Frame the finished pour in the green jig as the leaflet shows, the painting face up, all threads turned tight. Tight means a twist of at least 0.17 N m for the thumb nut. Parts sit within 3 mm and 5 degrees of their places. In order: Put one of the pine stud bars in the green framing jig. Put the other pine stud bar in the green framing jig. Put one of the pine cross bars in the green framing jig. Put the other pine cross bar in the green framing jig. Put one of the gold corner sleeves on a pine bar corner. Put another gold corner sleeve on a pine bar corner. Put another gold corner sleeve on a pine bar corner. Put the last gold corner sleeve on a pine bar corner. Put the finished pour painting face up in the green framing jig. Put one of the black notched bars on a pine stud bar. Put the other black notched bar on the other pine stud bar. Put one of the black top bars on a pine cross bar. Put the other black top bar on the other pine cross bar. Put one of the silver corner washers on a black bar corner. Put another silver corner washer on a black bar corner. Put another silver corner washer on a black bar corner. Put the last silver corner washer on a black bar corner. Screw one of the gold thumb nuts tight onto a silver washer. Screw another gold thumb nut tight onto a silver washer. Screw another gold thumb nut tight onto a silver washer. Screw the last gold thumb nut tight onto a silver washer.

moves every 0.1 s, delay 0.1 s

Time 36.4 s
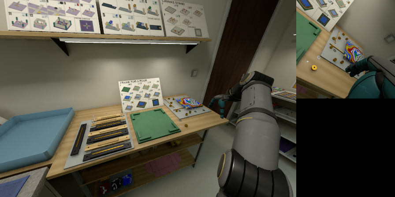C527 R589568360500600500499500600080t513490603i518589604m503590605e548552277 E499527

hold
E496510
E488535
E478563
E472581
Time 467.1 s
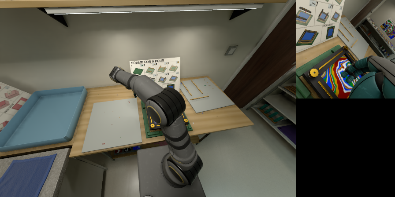C548 R487614366500600500596500526050t512508605i520571605m505570605e511552296 E491549

hold
hold
hold
hold
hold
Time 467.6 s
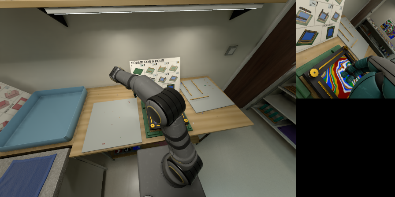C548 R487614366500600500596500526050t512508605i520571605m505570605e511552296 E491549

done
